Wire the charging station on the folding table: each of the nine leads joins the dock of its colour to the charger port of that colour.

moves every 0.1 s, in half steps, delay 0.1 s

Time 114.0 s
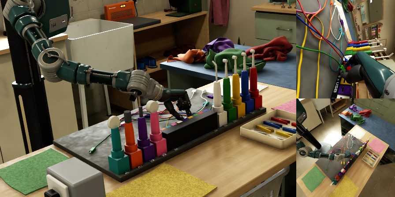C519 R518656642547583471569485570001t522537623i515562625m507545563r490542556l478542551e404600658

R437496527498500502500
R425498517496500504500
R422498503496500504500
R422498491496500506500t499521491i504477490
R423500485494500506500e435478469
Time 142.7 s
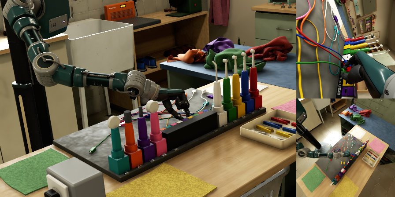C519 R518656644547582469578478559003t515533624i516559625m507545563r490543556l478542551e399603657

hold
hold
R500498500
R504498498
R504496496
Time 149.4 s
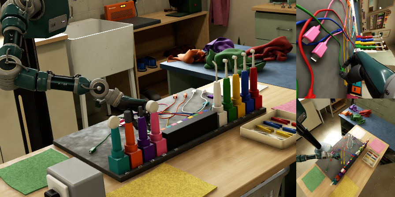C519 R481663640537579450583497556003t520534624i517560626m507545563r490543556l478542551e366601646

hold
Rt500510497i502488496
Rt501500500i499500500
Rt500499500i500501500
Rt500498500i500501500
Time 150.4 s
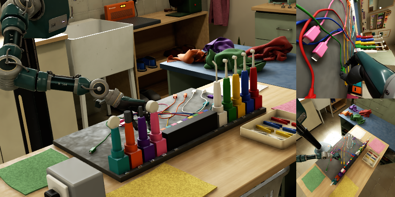C519 R481663640537579451583497556008t519532623i515566625m507544565r490542558l478541552e367601646

Rt496490502i500499500l500500504
Rt497493501r500500504l500500502
Rm500501503l500500502
Rt499498500m500500502r500500502
Rt501503500m500500502r500500502
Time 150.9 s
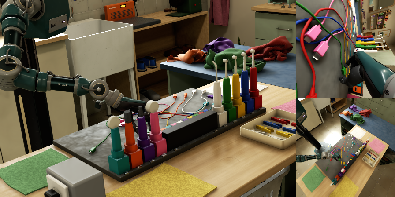C519 R481663640536579450583497556020t513520625i515567625m507543572r490540564l478540557e366601646

R500490504t502505500m499500502l501500501
R500474504t502506500
R500458502l500500501
R500452502
R500460502t500501500
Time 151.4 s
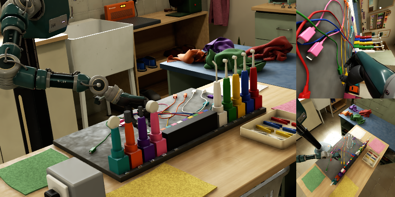C519 R481658640536579450583497556014t515526625i515567625m506543574r490540566l479540559e366599645

hold
R498494502
hold
hold
R500500504502508500500
R500504504502518500500
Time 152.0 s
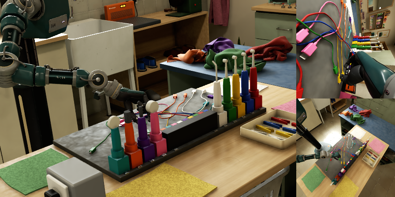C519 R481654639536579450583497556014t515526625i515567625m506543574r490540566l478540559e365597644

R502508508504528502500
R504512508506534502500
R504520506506534502500
R502532504504530500500
R500536504500518500500
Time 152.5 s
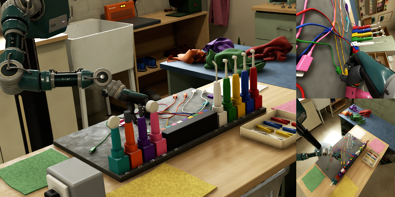C519 R481658640522582447594496534014t515526625i515567625m506543574r490540566l478540559e367606650

R500534504500508500500
R498522502
hold
hold
Rt503500500
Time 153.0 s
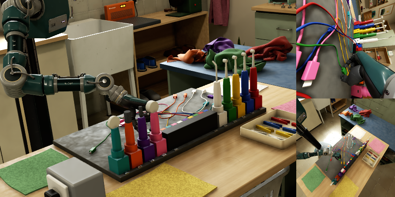C519 R481664641519582446596496528013t513527624i515567625m506543574r490540566l478540559e369611654

hold
R500502500500498500500t504500500
R500498502500494500500
R498496502t502505500i500495500
R498496502500496500500
Ri501495500
Rt501505500i501495500
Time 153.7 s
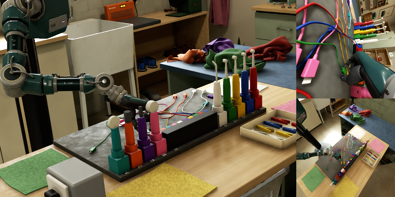C519 R481663640520582447595497530010t514529624i515564625m506543574r490540566l478540559e368610653

Rt500504500i500495500
Rt500499500i500499500
Rt501509497i501490496m500500499r500500499
Rt502519493i503481492m501500497r500500497l501500498
Rt503527489i505475489
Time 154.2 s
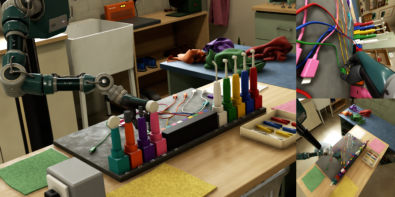C519 R481663641520582447595496531005t515531624i516560625m506543574r490540566l478540559e368610653

Ri505477490m500500497r500500497l501501497
Ri505476489m500500497r500500497
Rm500500497r500500497l500500498
Rm500500497r500500497l500500498
hold
Rm500500497r500501497l500501498
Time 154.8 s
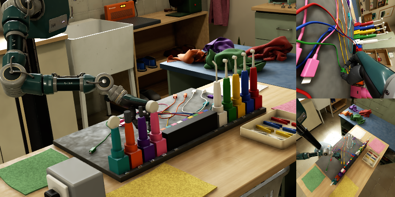C519 R481663640520582447595496531003t515533624i516559625m507544568r490540560l479540555e368610653

R500496504
R500478504
R502454504500498500500m500500497r499501498l500501498
R518434507500492498500
R540432512500484498500
R569448519500474498500m500501499r500502499
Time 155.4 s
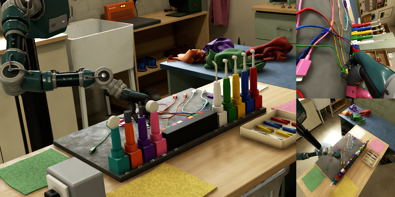C519 R483656641522582447594496533003t515534624i516559625m507544564r490542557l478542552e369607650

R589470522500468496500
R599488526502464496500
R597498524502464496500
R587510518502468496500
R574520509502474496500
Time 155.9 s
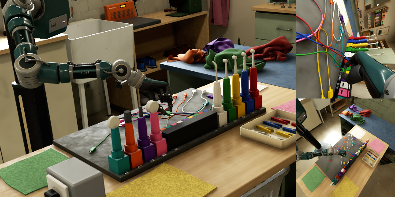C519 R505649646537582456582493556004t515534624i516559625m507545563r490543556l478542551e387601650

R550528500500484496500
R528530493
R508522494
hold
hold
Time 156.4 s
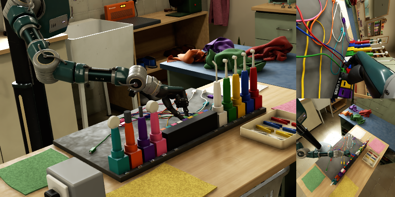C519 R517655645543581461575491566004t515534624i516559625m507545563r490543556l478542551e400600655

hold
R502500498500496500500
R504500494498494498500t503526489i505474488
R506498492498494498500
R504498496498494498500
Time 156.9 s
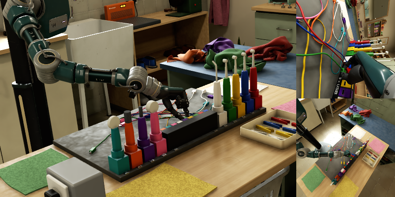C519 R517655644545581462573491567003t515534624i516559625m507545563r490543556l478542551e400600656

R502498498
hold
hold
hold
R500498500
R502498494
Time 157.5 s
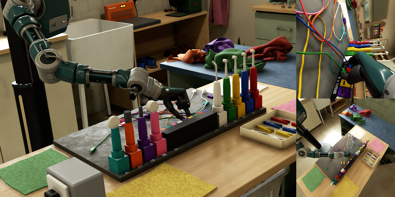C519 R518656643547580463571491569003t515534624i516559625m507545563r490543556l478542551e401601656

R504496494
R504496494
R500496498
R498496498
R500498502
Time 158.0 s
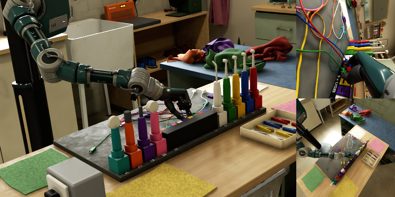C519 R519655642546580463571491569003t515534624i516559625m507545563r490543556l478542551e403600657

R504498504
R502500502
R500500498
hold
R502498496
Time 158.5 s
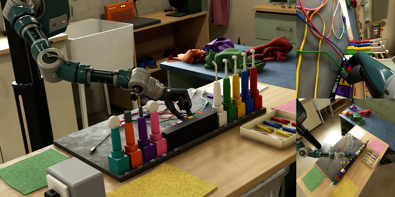C519 R519656641546580463571491570003t515534624i516559625m507545563r490543556l478542551e403601657

R504498494
R506498492
R506498490
R509498488
hold
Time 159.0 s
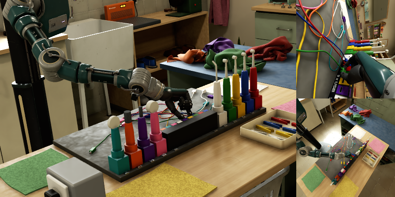C519 R520655641546581463571491570003t516534624i516559625m507545563r490543556l478542551e405600658

hold
hold
R506500490t501530487i505470485
R507500488t501531486i505469484
R509500486i506468483
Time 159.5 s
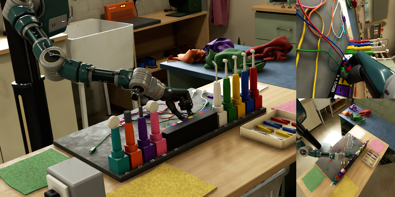C519 R520656640546581463571491570003t517534624i517559625m507545563r490543556l478542551e406600659

hold
Rt502531485
R507500486
hold
R507500486
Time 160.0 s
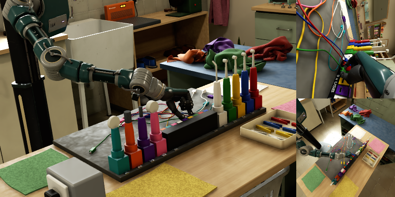C519 R521656640546581464571491570003t518534623i516559625m507545563r490543556l478542551e407600659

hold
hold
R498498498
R494498504t501524490i505475489
R492500504t500508497i501491497
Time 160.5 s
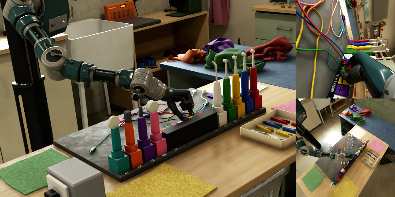C519 R521655640546581463571491570003t518535623i516560625m507545563r490543556l478542551e407600659

R492498502t500499500i500501500
Rt501498500
Rt501498500i500500499
Rt500498500i500500499
Rt500498500
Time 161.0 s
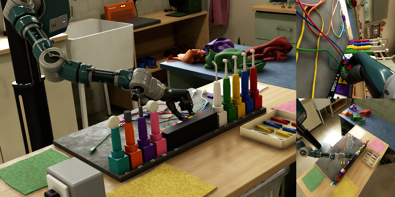C519 R521655640547580463571491569006t518533623i515563626m507545563r490543556l478542551e405600658

hold
Ri500498500
hold
R496498504
Ri501497499
hold
Ri501496499
hold
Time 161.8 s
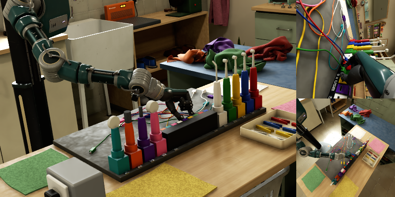C519 R520656640547580463571491569008t518531623i515564625m507545563r490543556l478542551e404600658

hold
R489478512
R483460519i500496499
R479450521i500496499e473478469
R483458521t499499500i500501500m500500502r500499502l500500502
R491474516t498498501i500503501m500499507r500498506l501498505
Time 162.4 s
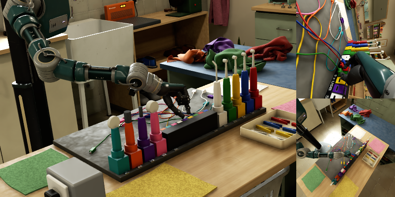C519 R518650642547580463571491569007t518531623i516561624m507545563r490543556l478542551e400598654

Rm500499505r500498504l501497505
Rt498499501m500497505r500498506l501498505
Rm500498504r500499505l500500503
Rl500500502
Rl500500502
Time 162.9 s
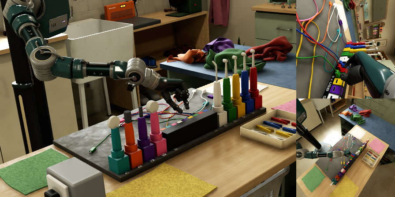C519 R517647644546580463571491569009t515529624i516564625m507542570r490540564l479539558e399597652

Rm499501502r500500501
R500498502
hold
Rm500501501
Rm500501501
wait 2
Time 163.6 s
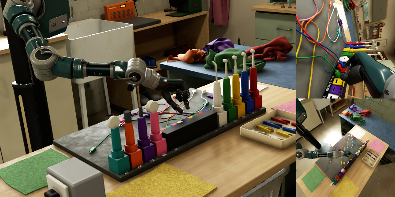C519 R517647643547580463571491569009t515529624i516564625m506543574r490540566l479539560e399597652

hold
Re502516510
R498498502e501528518
Re503532522
Re503522518
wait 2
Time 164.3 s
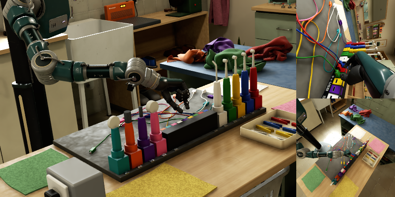C519 R517647644547580463571491570009t515529624i516564625m506543574r490540566l479539560e399602655

hold
B501502500
B505512500
B512526499
B518539499
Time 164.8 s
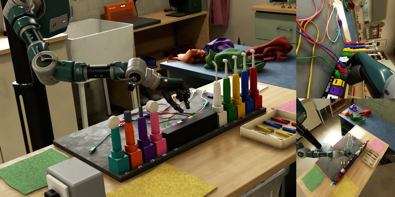C519 R518647644547580463571490569009t515529624i516564625m506543574r490540566l479539560e400602657

R506498510 B520542499
B517536500
B509520500
hold
hold
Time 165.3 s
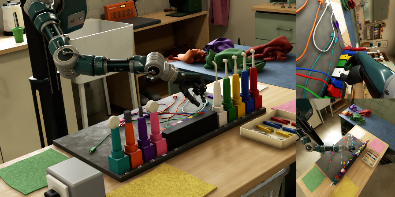C519 R534647658546580462571492569009t515529624i516564625m506543574r490540566l479539560e414602669

hold
hold
hold
hold
hold
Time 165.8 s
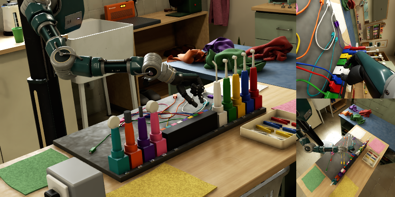C519 R532647656546580463571491569009t515529624i516564625m506543574r490540566l479539560e413602668

hold
hold
hold
R478498495500506500500t500499500i500501500
R457500484500514500500
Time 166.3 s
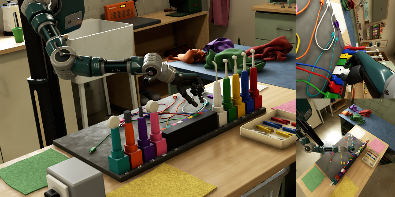C519 R531647656546580463572491569009t515529624i516564625m506543574r490540566l479539560e413602668

R429500471498522502500i499501500
R417500466498526502500
R408500462498530502500
R404502460500532502500
R402502458500534504500
